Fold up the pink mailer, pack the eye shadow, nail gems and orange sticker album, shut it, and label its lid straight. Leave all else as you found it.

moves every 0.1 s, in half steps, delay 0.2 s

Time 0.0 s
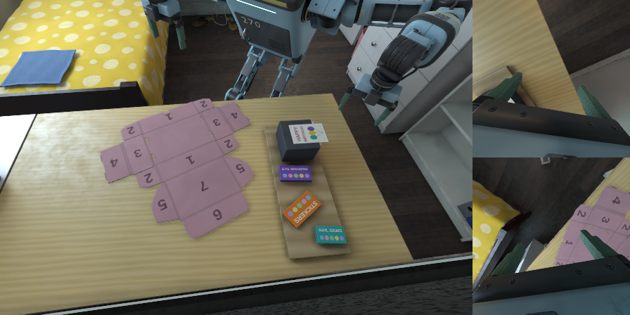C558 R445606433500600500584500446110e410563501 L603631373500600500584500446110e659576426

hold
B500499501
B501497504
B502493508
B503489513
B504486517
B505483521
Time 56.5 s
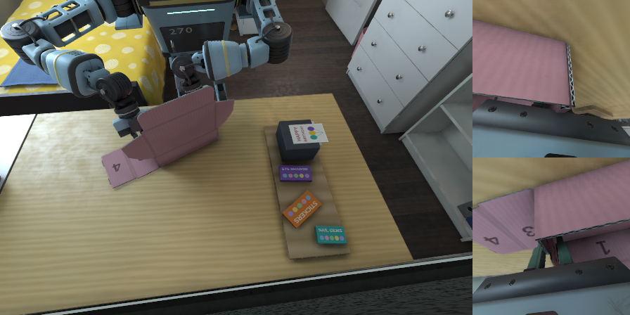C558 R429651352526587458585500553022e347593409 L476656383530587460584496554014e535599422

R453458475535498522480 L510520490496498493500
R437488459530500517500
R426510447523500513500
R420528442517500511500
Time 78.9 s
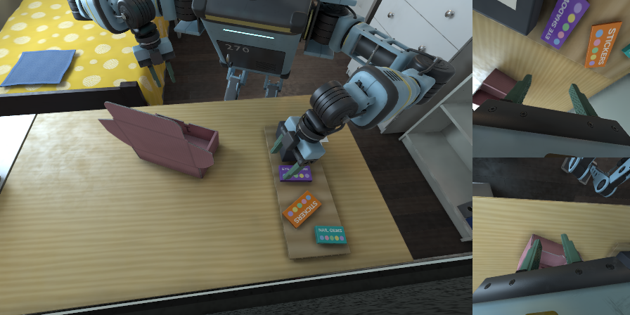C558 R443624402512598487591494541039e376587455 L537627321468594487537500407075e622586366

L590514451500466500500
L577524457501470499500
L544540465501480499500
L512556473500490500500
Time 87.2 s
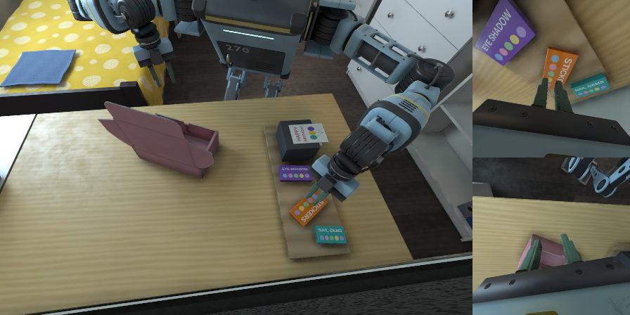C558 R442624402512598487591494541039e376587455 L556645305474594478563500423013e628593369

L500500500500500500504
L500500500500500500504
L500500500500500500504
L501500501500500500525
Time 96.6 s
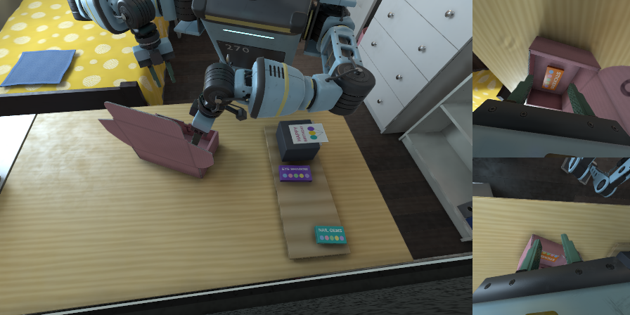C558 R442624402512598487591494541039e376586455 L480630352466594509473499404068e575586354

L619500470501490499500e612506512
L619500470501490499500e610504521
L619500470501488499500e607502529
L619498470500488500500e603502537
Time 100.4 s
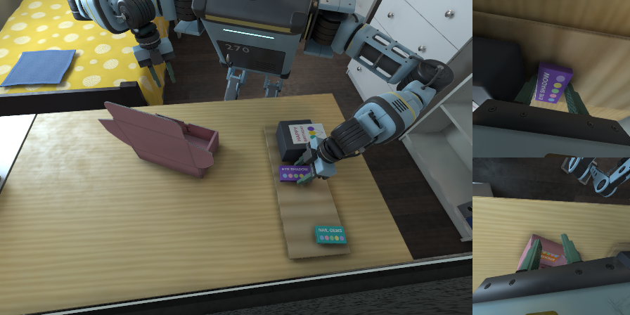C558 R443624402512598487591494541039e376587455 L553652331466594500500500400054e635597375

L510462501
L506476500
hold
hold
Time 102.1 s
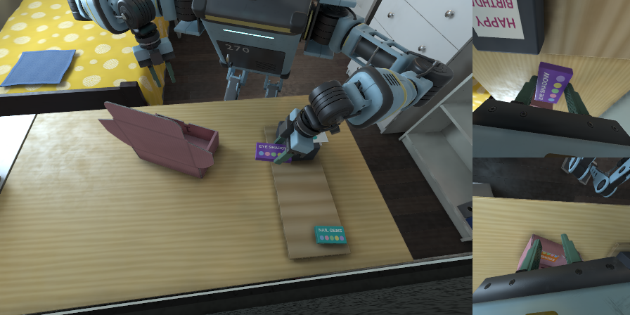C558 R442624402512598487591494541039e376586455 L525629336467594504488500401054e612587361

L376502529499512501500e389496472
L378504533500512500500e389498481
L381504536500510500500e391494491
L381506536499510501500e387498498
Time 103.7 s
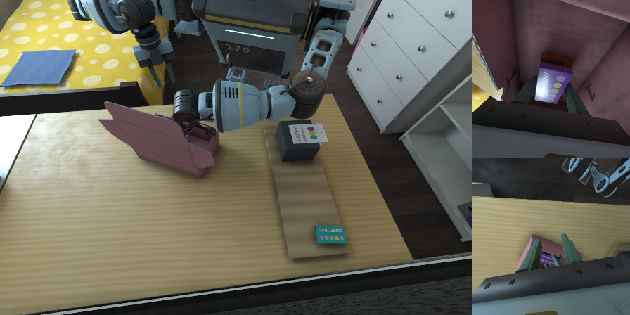C558 R442624402512598487591494541039e376586455 L452653357468594511467500405055e547598361

hold
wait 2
L501472501
L504444501
L511428502
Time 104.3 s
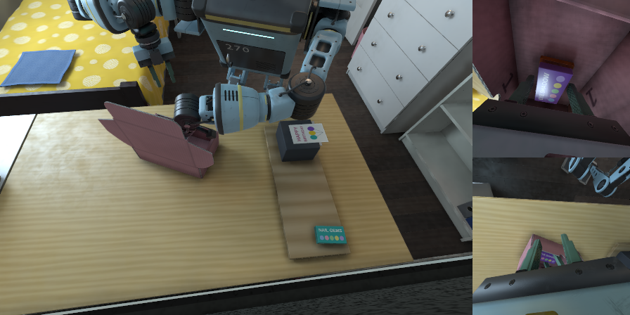C558 R442624402512598487591494541039e376587455 L452654357468594511467500406066e547597361

L523422505
L541430500e539458485
L559444493501498499500e556466481
L580462479500496497500e576474481
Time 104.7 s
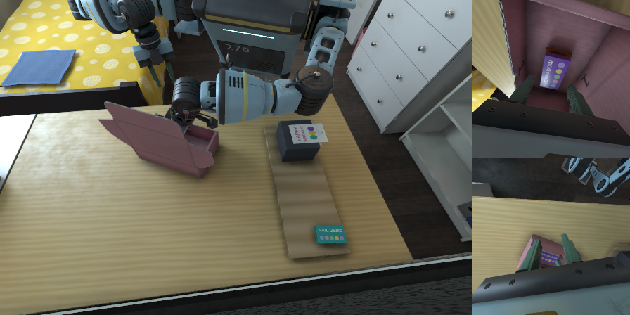C558 R442624402512598487591494541039e376587455 L456638357468594511467499405066e552589358

L597476470500494497500
L609488463500490494500
L615496460501490493500
L615496457500490494500e599496497
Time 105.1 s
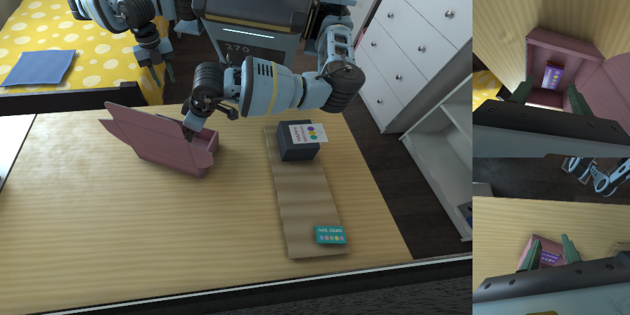C558 R442624402512598487591494541039e376586455 L474631352469595509471500404066e571586354

L616498455498490493500e598492504
L613496453498490493500e592494510
L612496449500490494500e585496514
L607500439500492494500e575502516
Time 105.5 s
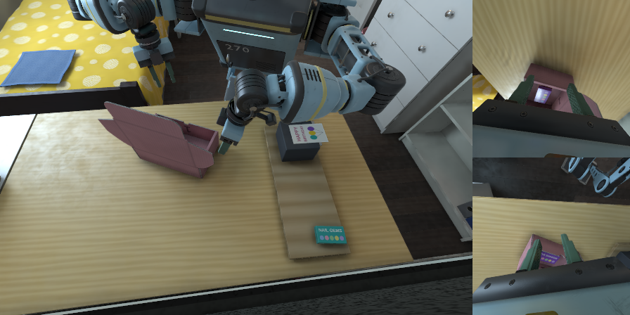C558 R443624402512598487591494541039e376586455 L500630343473596506479500402066e592585355

L600500429500492494500e561502517
L595500422500494494500e549502516
L592498419500494497500e537498513
L594502418500494497500
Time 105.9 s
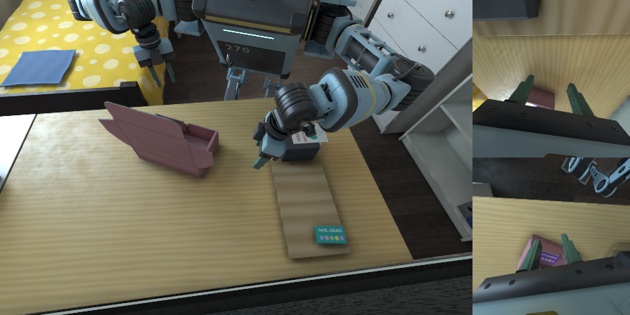C558 R443624402512598487591494541039e376587455 L522629329476597504485500401066e607585359

L594502418498494496500
L592502419498492496500
L594500418498492496500
L594500418498494496500e497494500
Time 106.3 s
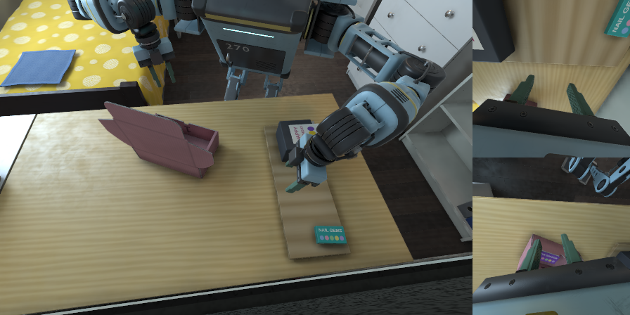C558 R443624402512598487591494541039e376586455 L543630311478597503490501401066e612586361

L594502418498494496500e487490496
L588504421498494496500
L579512428498494496500
L554528446498496496500
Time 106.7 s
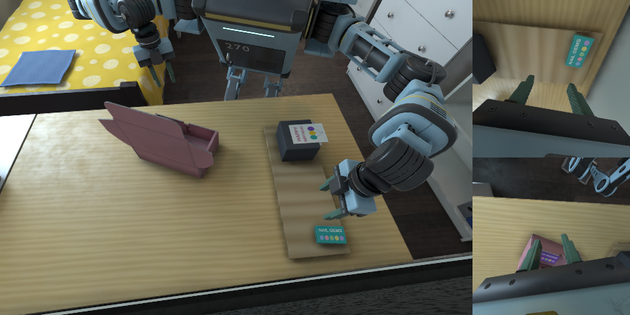C558 R443625402512598487591494541039e376586455 L564630293480598502495501400066e609585360

L530548465498496496500
L508560480
L493560493
L493536499
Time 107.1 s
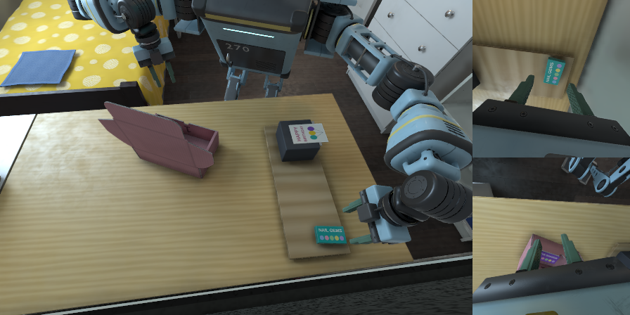C558 R442624402512598487591494541039e376586455 L574636284482598501497501400066e603587357

L497512500
hold
hold
L496514499
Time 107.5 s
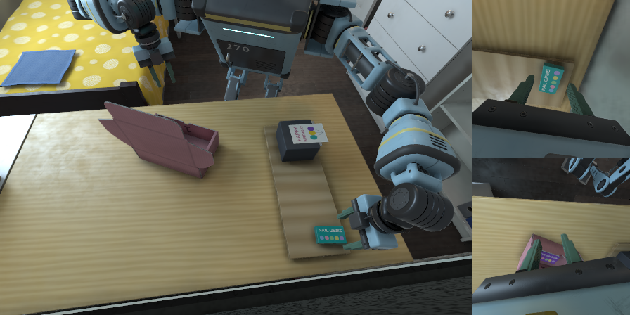C558 R443624402512598487591494541039e376586455 L573644283483599501498500400066e602591357

L493528499
L492536500
L492536500
L492532500
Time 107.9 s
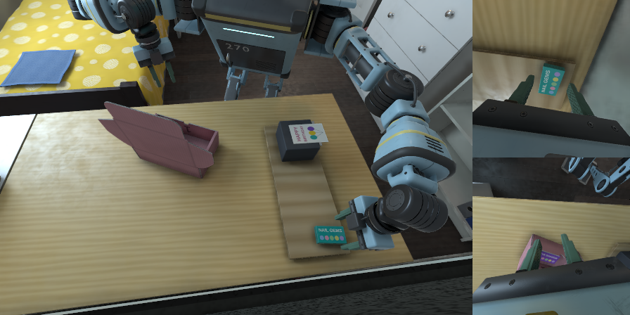C558 R442624402512598487591494541039e376586455 L572648283483599501498500400066e602594357

L494526500
L497514500
L500506500
hold
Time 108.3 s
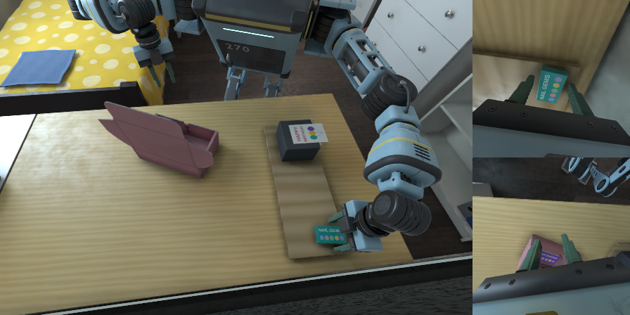C558 R442624402512598487591494541039e376586455 L571654283483599501498500400066e601596357

L500500500500500500494
hold
L500498500500500500494
L500498500500500500494
hold
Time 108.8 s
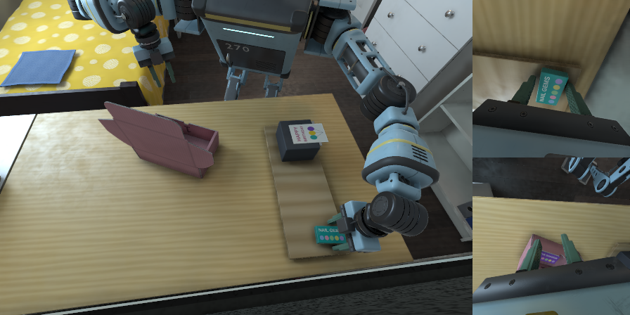C558 R442624402512598487591494541039e376586455 L571654283483599501498500400060e600596357

L500500500500500500494
hold
L500500500500500500494
hold
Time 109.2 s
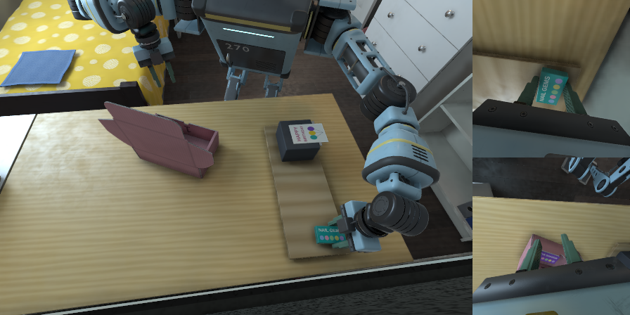C558 R442624402512598487591494541039e376586455 L571654283483599501498500400048e600596357

hold
L500498500
L501484499500500500494
L503466500
L504458501e508474500
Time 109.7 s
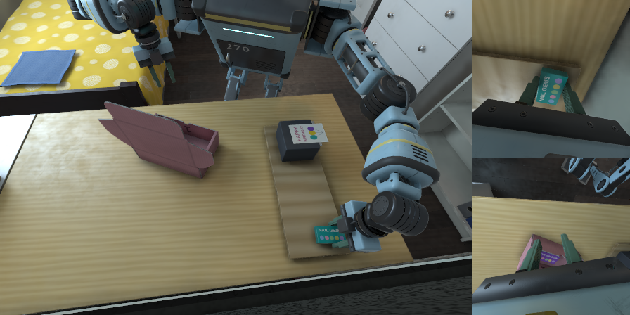C558 R443624402512598487591494541039e376586455 L571654283483599501498500400046e600596357

L504462501
L503476500
hold
hold
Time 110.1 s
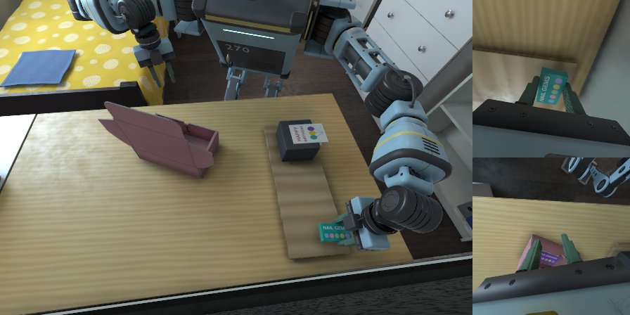C558 R443624402512598487591494541039e376587455 L572646283483598500498500400046e602592357

L500500500
L500496500
L506472500
L507446501
L500434508499502501500
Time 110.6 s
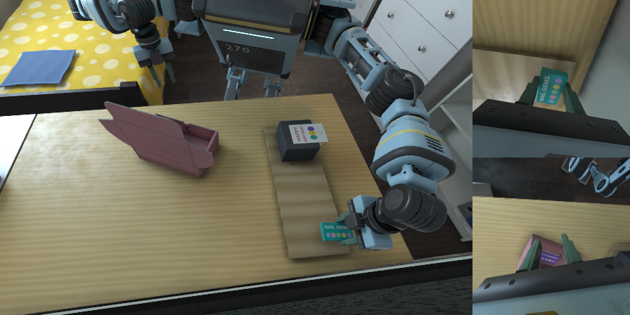C558 R443624402512598487591494541039e376587455 L572645283483599501498500400046e602590357

L485438522
L460458545500504500500
L433478566501506499500e536490512
L415492579503506500500e527492512
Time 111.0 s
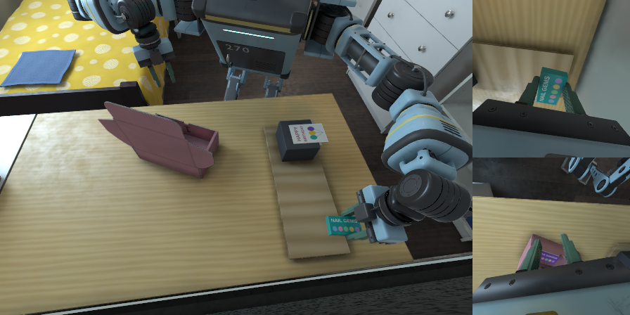C558 R443624402512598487591494541039e376587455 L570631286482598500497499400046e607586359

L406498582501506501500e517494508
L405498583501506501500
L404506588503506500500
L401496585500508500500
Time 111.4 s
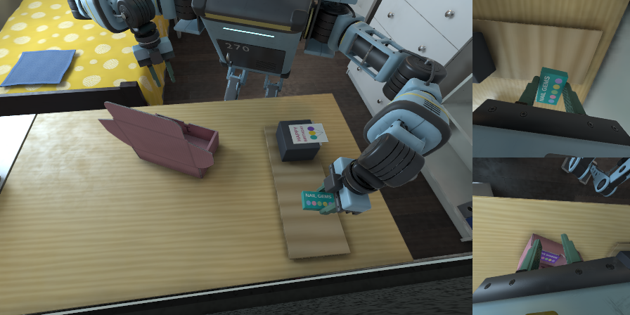C558 R442625402512598487591494541039e376587455 L552630303483599501492500400046e611585360

L404500585500508500500e471494490
L404500585501506501500e463494487
L404500585501506501500e456494486
L402502581501508501500e443492485
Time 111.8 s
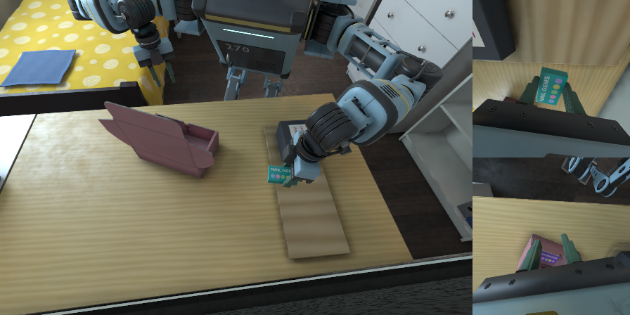C558 R443624402512598487591494541039e376587455 L531629321483599502487499401046e605584358

L399500575500508500500
L392502563500508500500
L384506550501510501500
L381506539501512501500e392498495
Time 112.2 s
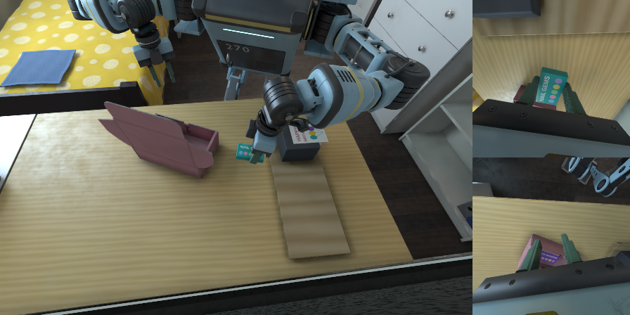C558 R443624402512598487591494541039e376586455 L509630338483599503482500402046e590583355

L378506536500512500500e384494503
L378504536499510501500e384498512
L378506536499510501500e379506521
L386516533499508501500e388506529
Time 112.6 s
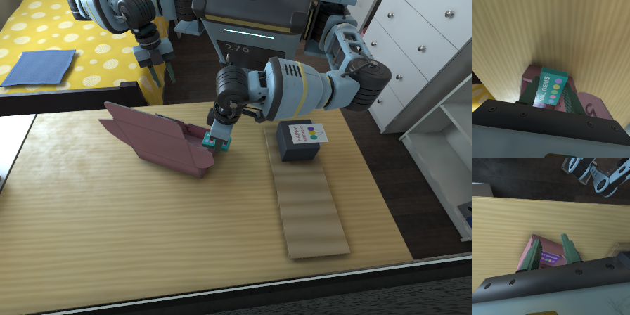C558 R443624402512598487591494541039e376587455 L487631346484599505475501403046e572582355

L396526531499506501500
L417542524499504501500
L441564519
L465568508
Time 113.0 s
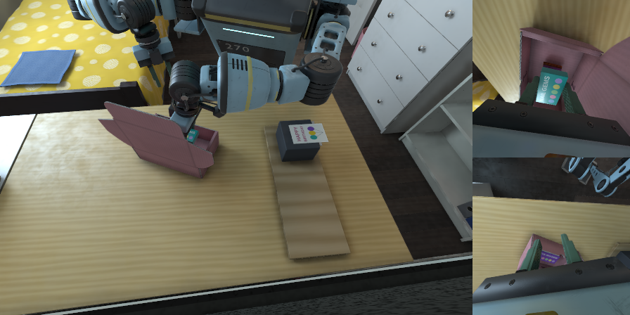C558 R442624402512598487591494541039e376586455 L459635354484599506468500405046e543585362

L483562503
L494546500
L499530501500500500512
L500514500
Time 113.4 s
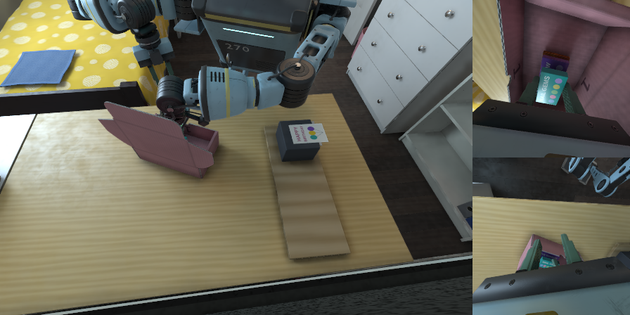C558 R443624402512598487591494541039e376586455 L452649356484598506468500405046e538593365

hold
hold
hold
hold
R474496478488488489505 L503472503e504478496
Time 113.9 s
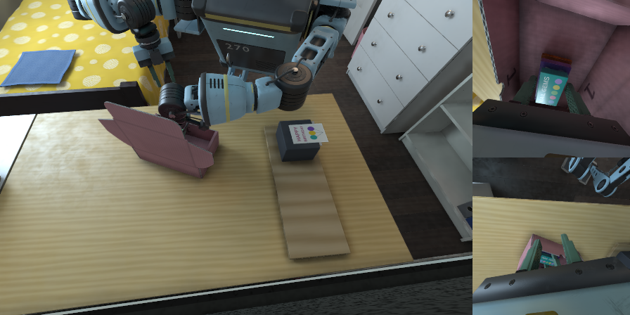C558 R443624402512598487591494541039e376586455 L452651356484598505468500405058e538594365

R445490454475474480508 L507444504e510462493
R425486440468466475500 L519430504
R419484435464462474503 L533430503500500500497
R416484432462462473500 L549438494502500504500
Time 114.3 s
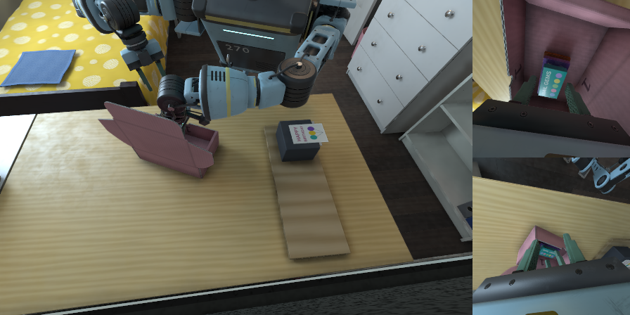C558 R433623394527593477582490556047e374589468 L454642357484598505468500405058e540588363

R416482432461462471504 L560448488503500506495
R417482433461460471500 L567456484506500511500e588488470
R416482435461460471500e501510470 L570460481508502518495e604494471
R423482439464464474500e500508448 L569464480508502521500
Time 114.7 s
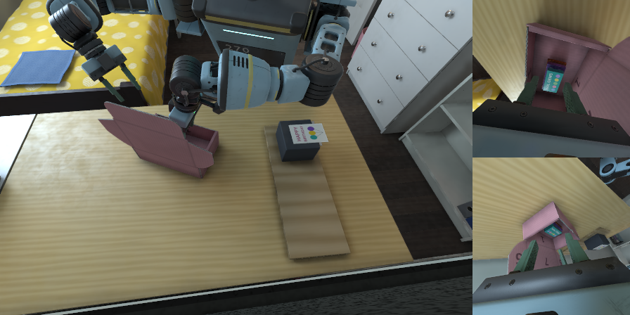C558 R415619380556576466560492580054e374592474 L466630355478597507468500405050e555583358

R435484441470470477500e504516432 L562468481508500521500
R444486437474474481500e509520412 L562470481509500520496
R461486419480480486503e518514391 L566466480508500521500
R479484406488486492500 L571464474509500525500
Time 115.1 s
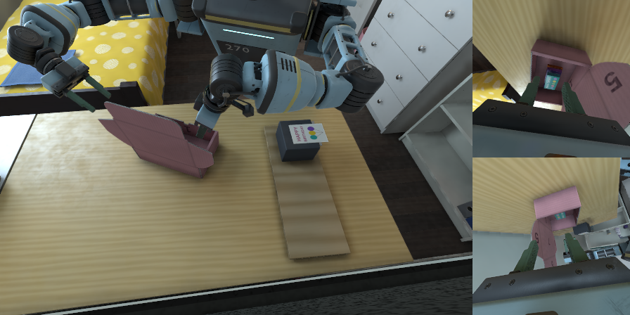C558 R400615366577555467538503592054e375595459 L481622351463592512468500405041e577585354

R497486407494494497500 L567466467512500534500
R505490422 L561470459515500542500
R506494456 L554472446518502550500
L542472435519502553500
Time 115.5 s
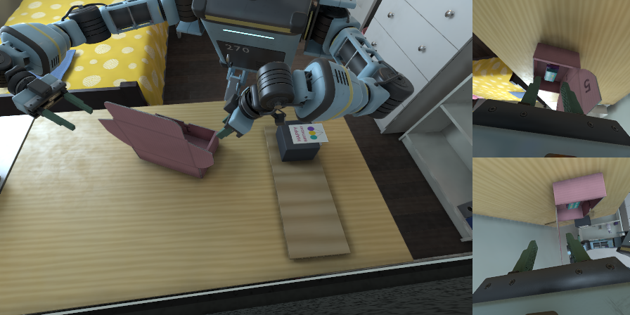C558 R397613349581549468532507594057e380596440 L494616345445582518468500405041e593589355

L519474427516500548500e520546511
L491474425511498535500
R499502499 L467478430506500517500
L459486445503500506500
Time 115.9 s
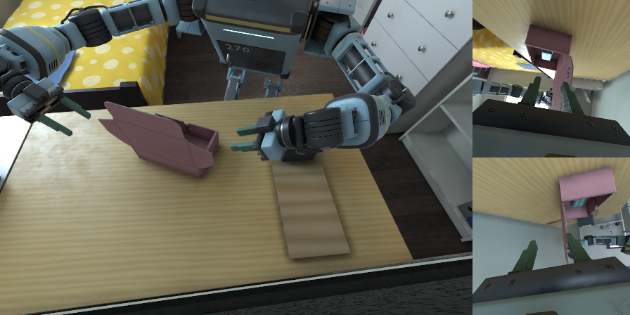C558 R398612346581550468533507594057e383595434 L500609329419552527468500405041e603603358

L471490470
hold
hold
hold
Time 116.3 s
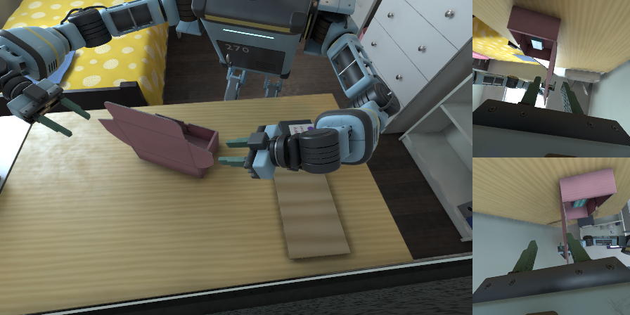C558 R398612345581550468533507594057e383595434 L494607321418550528467500405041e594602356

R522520474 L477502504
R541536453 L455506510500500500497
R534530464 L438512516e462498494
L433514519500500500494e460498496
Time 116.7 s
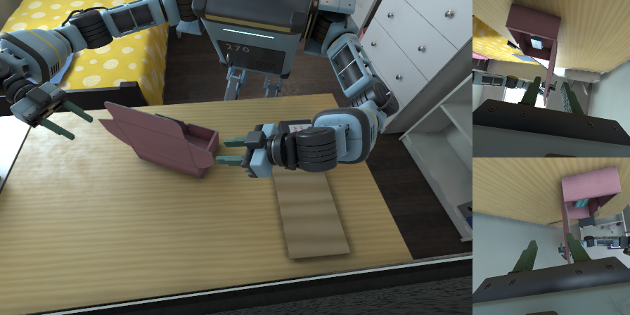C558 R403616341581550468532507594057e385597430 L490607322418550528467500405037e591602355

R499500501 L430512525e455502496
L430514525500498500497e453504497
L437514520e459502500
L451512517500500500480
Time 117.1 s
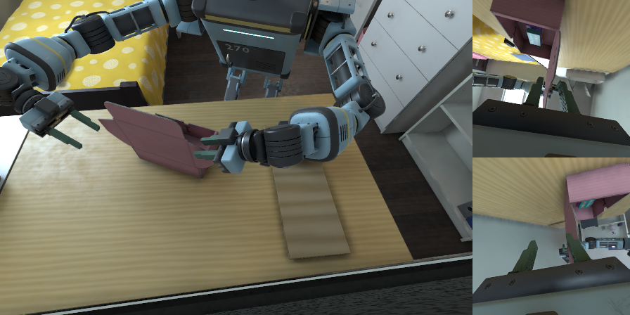C558 R404617339581550468533507594057e386598429 L475610327418550528468500405028e581602354

L471506514
R503500500 L490502510500500500485
R517504499 L500500511493500502500
R531508502 L505500513487500505500
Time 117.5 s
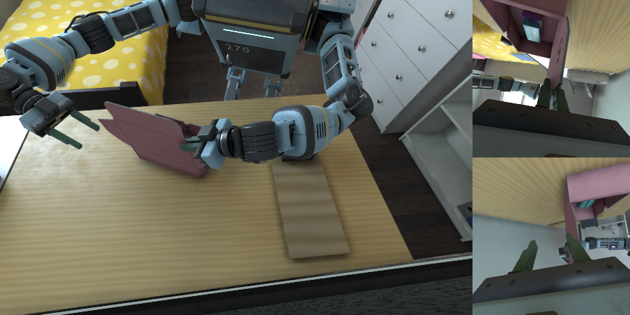C558 R404617339581550468533507594057e386598429 L468612330418550528467500405003e576602355

R535508524e479506540 L505500510489500503500
R534506551e467504565
R534504554501498499500e472502562
R542504543501494499500 L499500501500498500500
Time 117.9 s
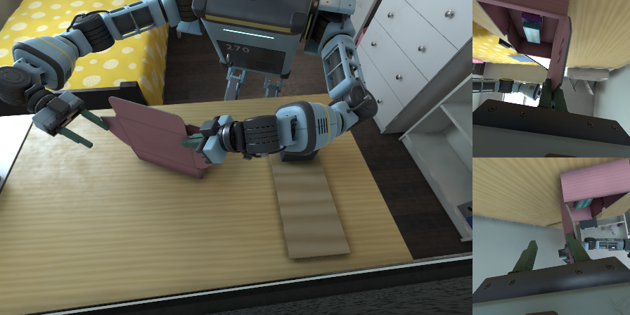C558 R411619344580550468533508594056e382599437 L468612332417550525467493406003e580603355

R547502525500494500500 L499500499
R550502514500494500500
R551500501500494500500
R551500490
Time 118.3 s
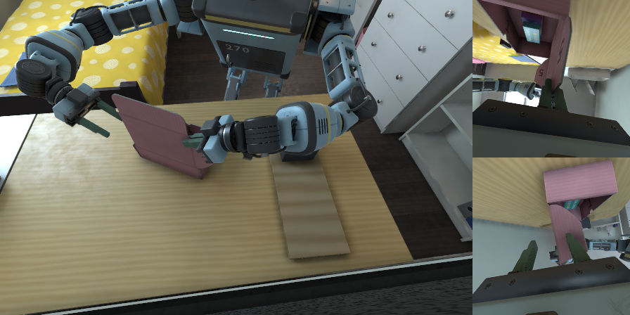C558 R419620351581550471530507595057e379599443 L469612332417550526467493406003e580603355

R547500479500496500500
R540500472500494500477
R523498478e510494471
R510498487500500500463
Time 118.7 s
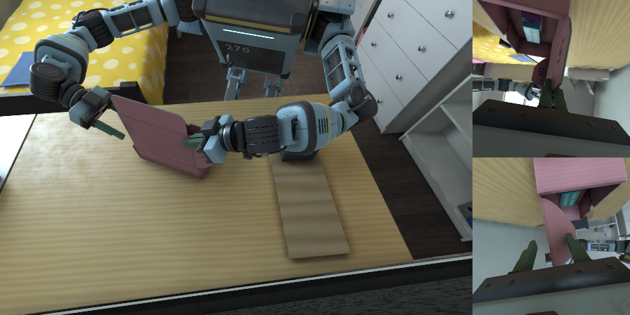C558 R429620348582551475525507596050e381601438 L469612332417550525467493406003e580603355

R503498494
R503498497500500500478
R504498498
R507498498
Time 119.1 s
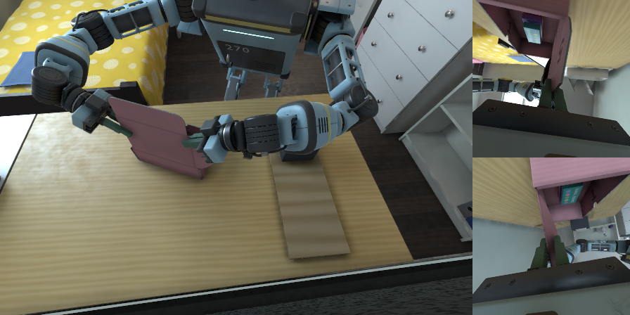C558 R431620346582551475525507596007e382600437 L468612332417550525468493406003e580603355

hold
hold
hold
L496500502500500500516
hold
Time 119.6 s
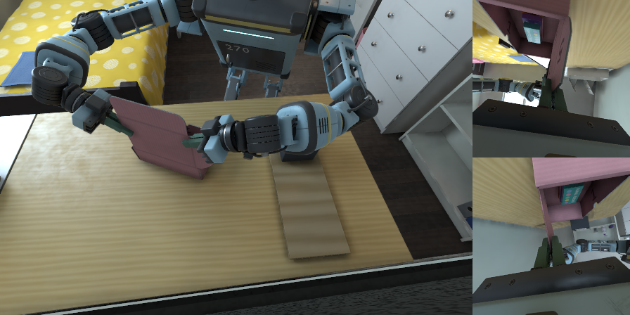C558 R431620346582551475525507596006e382600437 L469612332417550525468493406003e580603355

hold
R500500500
L514498494500500500519
L541492483
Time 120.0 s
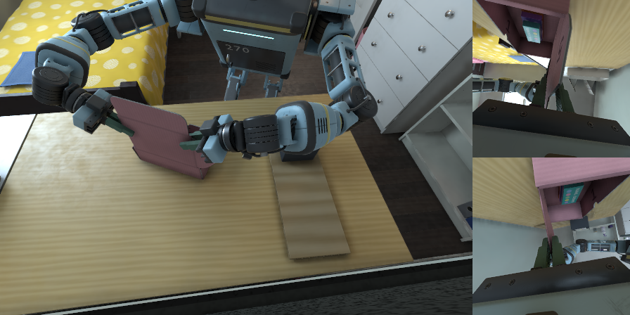C558 R432620346582551475525507597006e382600436 L468612332417550525468493406019e580603355

L567488473500500500520
L581486466e554494504
L578494458500500500505e545492504
L565502451e527496503
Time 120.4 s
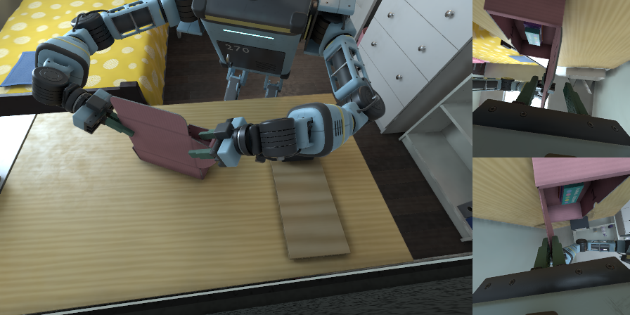C558 R432620346582551475525507597006e382600436 L478610328417550525468493406052e585604355

L537516444
L502524436
L474530446
L459532464
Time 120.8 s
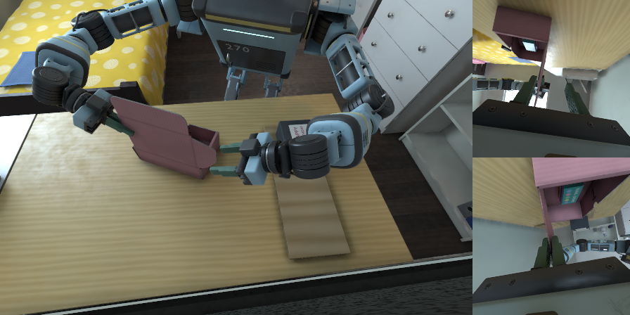C558 R432620346583551475525507597006e382599436 L489612315417550525468493406056e587603355

L457526487
L463518507
L478510529
L496506554e545518501
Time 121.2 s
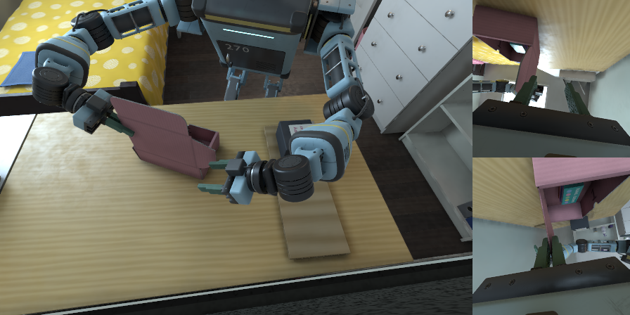C558 R432620346582551475525507597006e382599436 L481618311417550525467493406056e576603355

L505506565500500500500e558516503
L500504561500504500500
L486504556500506500500
L475504547500506500500
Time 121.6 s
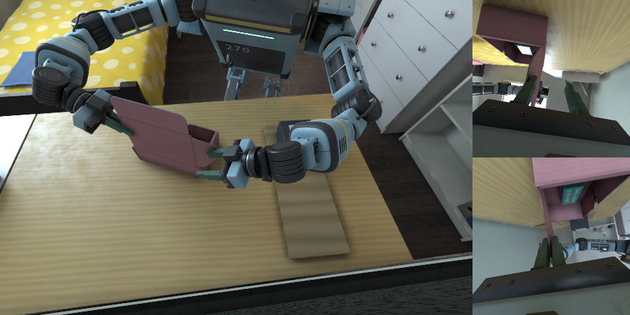C558 R431620346583551476524507597007e382600436 L481619323417550525467493406056e586607355

L464504541
R504498496499504499500 L454502531500504500500
L450500518500504500500
R503500497 L446498507500506500500
